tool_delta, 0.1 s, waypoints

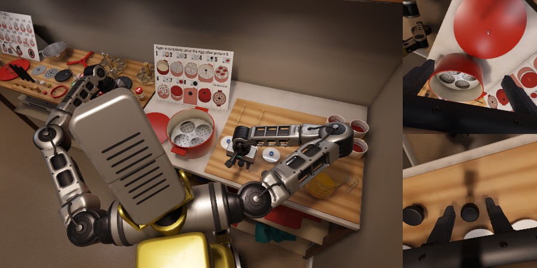R 63 908 478, 0 100 0, -91 0 42, 50. L -392 734 686, 32 95 -2, 5 0 100, 110. Base. Camera 964, -9 81 58, 99 12 0

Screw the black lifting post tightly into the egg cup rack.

R500500499500501500463 L500500500 B500500500
